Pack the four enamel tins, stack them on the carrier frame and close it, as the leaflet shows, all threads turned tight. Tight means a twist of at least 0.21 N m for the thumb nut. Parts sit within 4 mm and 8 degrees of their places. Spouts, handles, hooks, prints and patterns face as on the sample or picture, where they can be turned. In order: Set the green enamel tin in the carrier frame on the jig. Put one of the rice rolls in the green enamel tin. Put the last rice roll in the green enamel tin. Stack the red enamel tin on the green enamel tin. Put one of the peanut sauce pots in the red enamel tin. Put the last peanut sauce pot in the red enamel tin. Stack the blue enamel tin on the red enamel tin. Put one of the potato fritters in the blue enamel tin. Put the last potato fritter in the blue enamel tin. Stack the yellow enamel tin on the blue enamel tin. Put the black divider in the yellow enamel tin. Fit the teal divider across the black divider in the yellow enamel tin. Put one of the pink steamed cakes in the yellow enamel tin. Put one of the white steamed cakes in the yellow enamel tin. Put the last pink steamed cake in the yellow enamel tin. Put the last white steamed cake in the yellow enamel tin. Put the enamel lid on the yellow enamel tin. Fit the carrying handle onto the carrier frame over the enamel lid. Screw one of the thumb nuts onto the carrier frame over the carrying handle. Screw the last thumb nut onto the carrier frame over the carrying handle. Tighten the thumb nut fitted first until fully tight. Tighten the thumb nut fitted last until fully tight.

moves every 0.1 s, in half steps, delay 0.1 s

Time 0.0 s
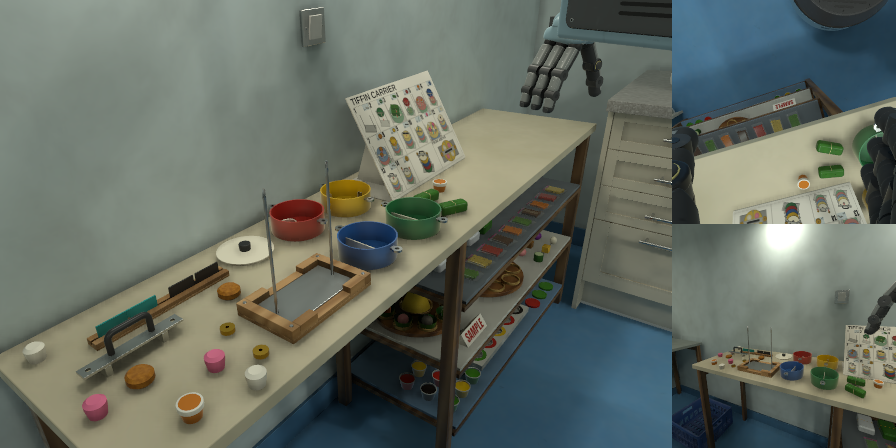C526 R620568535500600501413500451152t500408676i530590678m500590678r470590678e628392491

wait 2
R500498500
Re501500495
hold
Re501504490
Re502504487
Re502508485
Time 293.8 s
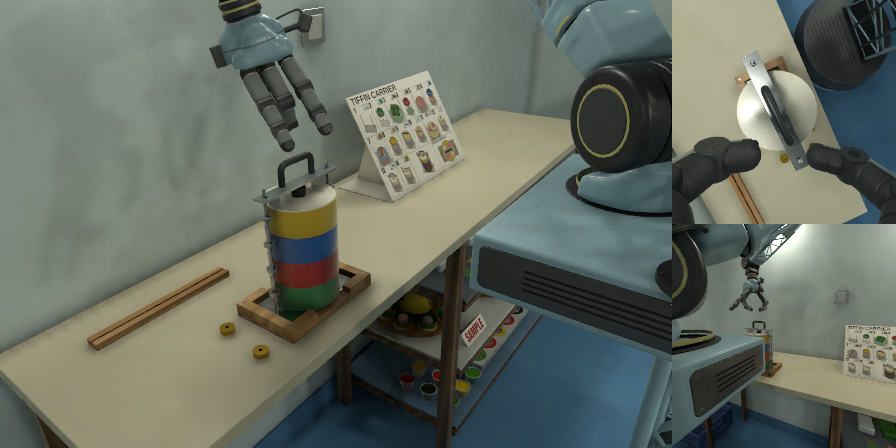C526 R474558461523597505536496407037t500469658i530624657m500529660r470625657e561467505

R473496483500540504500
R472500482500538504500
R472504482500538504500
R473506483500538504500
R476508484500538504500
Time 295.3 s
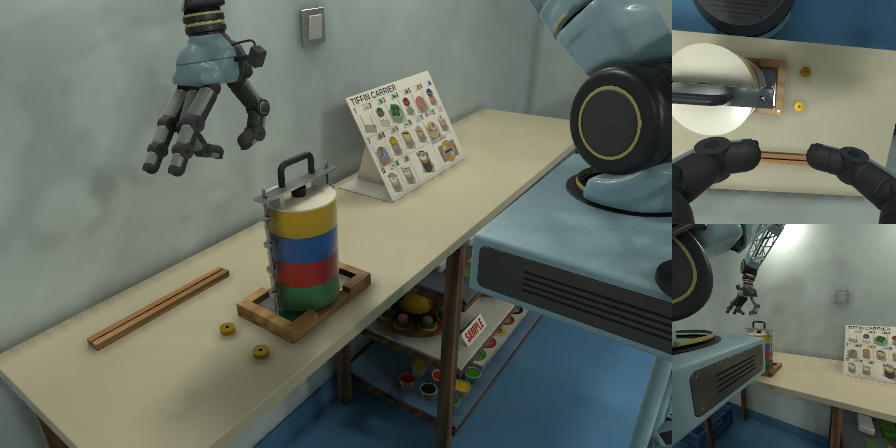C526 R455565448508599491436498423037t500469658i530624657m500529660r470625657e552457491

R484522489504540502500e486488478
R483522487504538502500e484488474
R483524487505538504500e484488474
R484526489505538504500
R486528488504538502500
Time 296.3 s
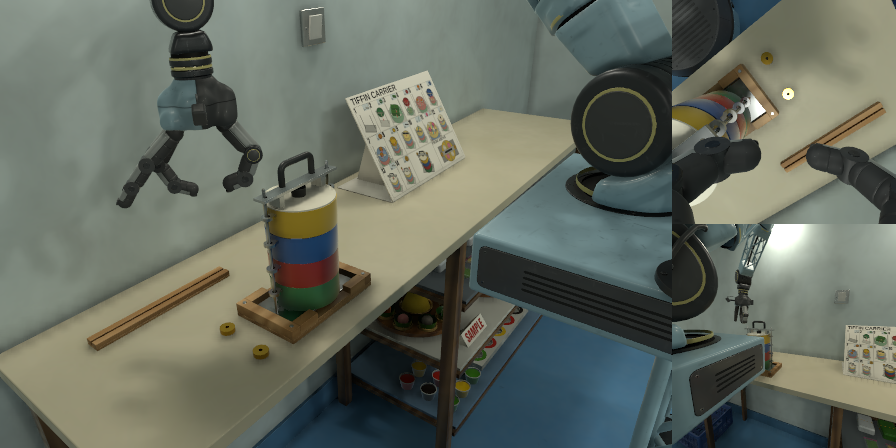C526 R447579442500600495402500483037t500469658i530624657m500529660r470625657e542453477

R490538492504538500500e472504477
R492540495504538500500e471508480
R493546497504538500500e470508481
R498560497504530500500e463516485
R498580497503518501500
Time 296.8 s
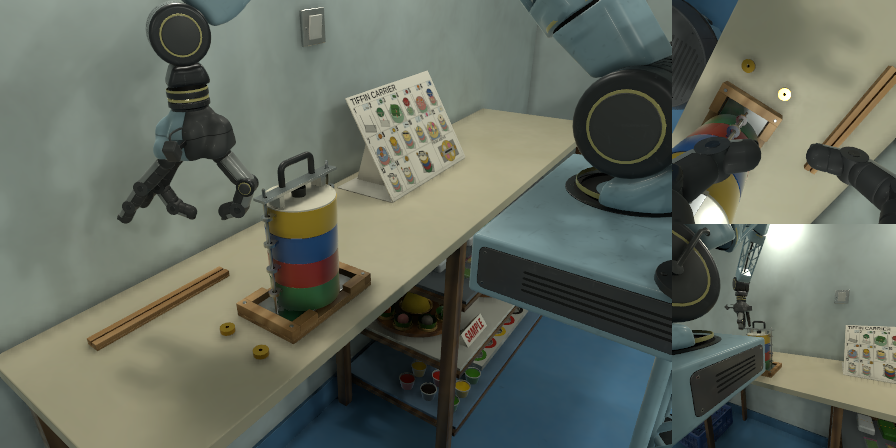C526 R444589440500600499402500518037t500469658i530624657m500529660r470625657e534454471

R500600500
R501606502
R504602500500500500500e449548508
R502590499e452546506
R502576499501500502500e459540502
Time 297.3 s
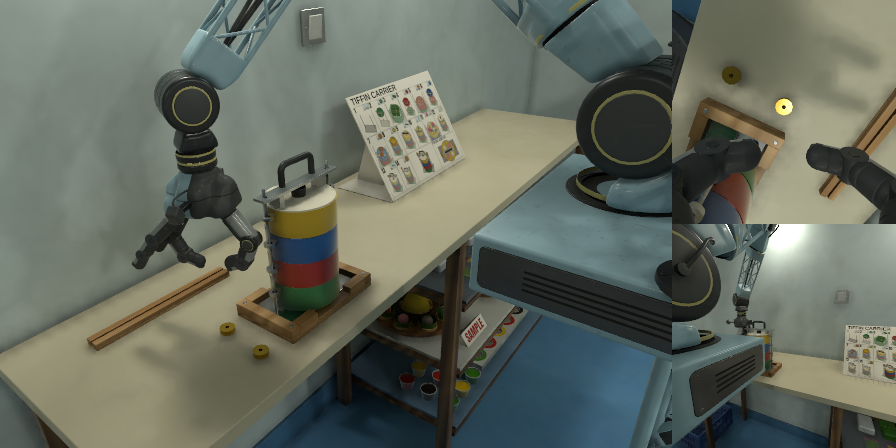C526 R444613440500600499404501526037t500469658i530624657m500529660r470625657e521464472

R500562500e467534499
R500548500e476526498
R500536500e482520497
R501520502e489510497
Re496502498
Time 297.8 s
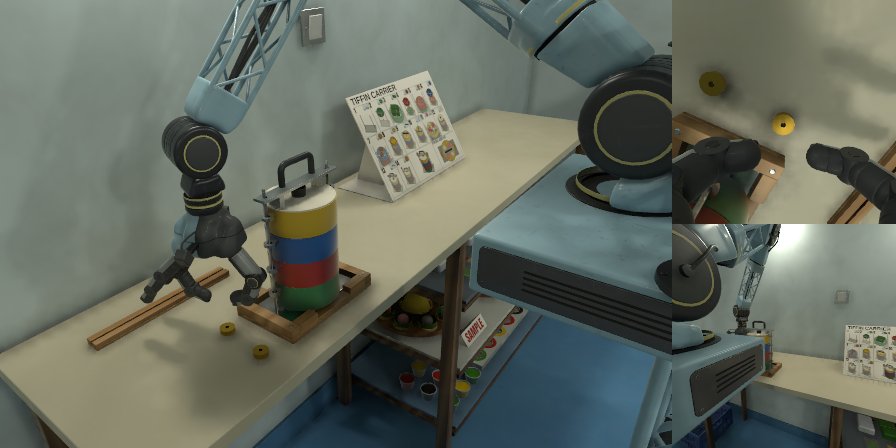C526 R444629440500600499404500527037t500469658i530624657m500529660r470625657e513473472

hold
hold
R500514500
R501532502
R501546502
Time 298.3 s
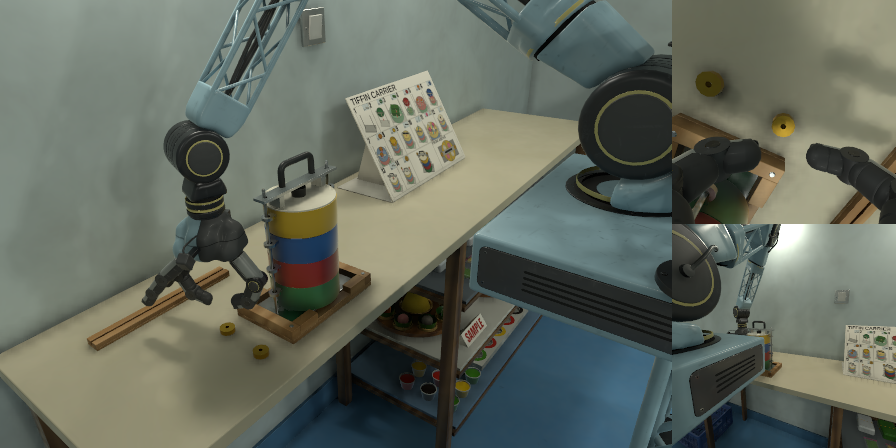C526 R444630440500600500404500526037t500469658i530624657m500529660r470625657e512474472

R501550502502500499500
R503546501e477530500
R500538500
R500526500
R500518500
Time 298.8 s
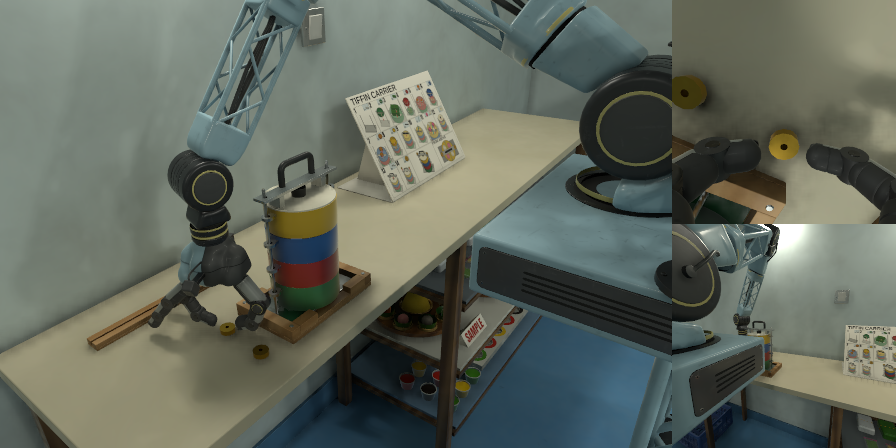C526 R444642440500600500404500526037t500469658i530624657m500529660r470625657e506481472

R500510500
hold
hold
hold
Rt500504500m500497500
Rt500507500m500493500
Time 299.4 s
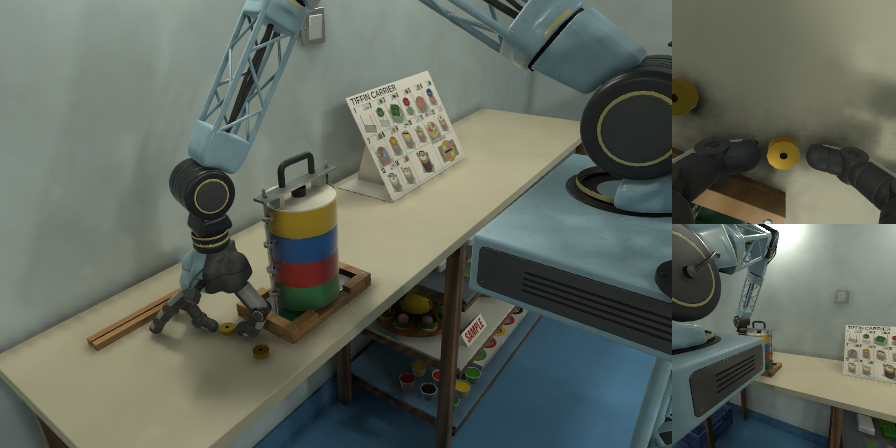C526 R444645440500600500404500526037t500469658i530624657m500529660r470625657e505483471

Rt500510500m500490500
Rt500501500i500500501m500498499r500499501
Rt500502499i500497503m500496498r500495504
Rt500504497i500493506m500492495r500493506
Rt500506497i500493506m500490495r500493506
